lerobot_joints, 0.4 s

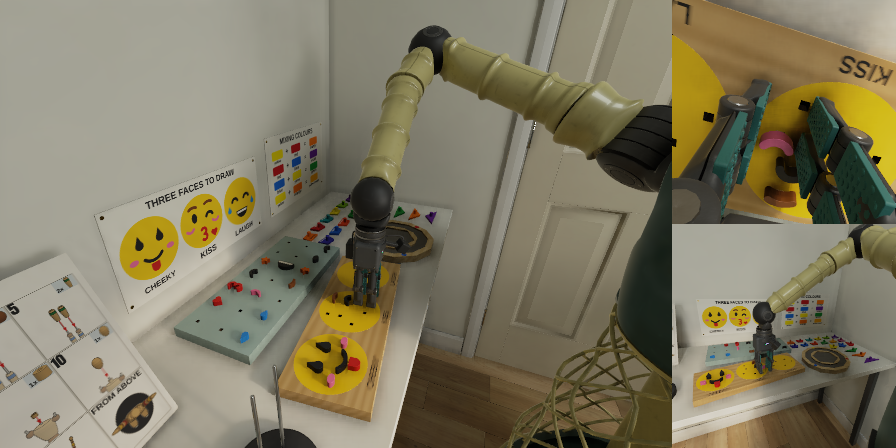R joints 128 53 29 125 -87 -54 -95, 581 -304 45, 1 1 -100, 43 90 1, 31. Torso joints 569. Base. Camera 751 277 510, -15 -89 -43, -99 16 0
{"j1.pos": 127.8, "j2.pos": 52.9, "j3.pos": 29.4, "j4.pos": 125.3, "j5.pos": -87.2, "j6.pos": -54.1, "j7.pos": -94.6, "grip.pos": 28, "t1.pos": 569.4, "forward.pos": 0.0, "left.pos": 0.0, "turn_left.pos": 0.0}

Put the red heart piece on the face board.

{"j1.pos": 128.6, "j2.pos": 52.9, "j3.pos": 29.5, "j4.pos": 125.6, "j5.pos": -86.6, "j6.pos": -54.5, "j7.pos": -94.8, "grip.pos": 36, "t1.pos": 569.5, "forward.pos": 0.1, "left.pos": 0.0, "turn_left.pos": 0.0}
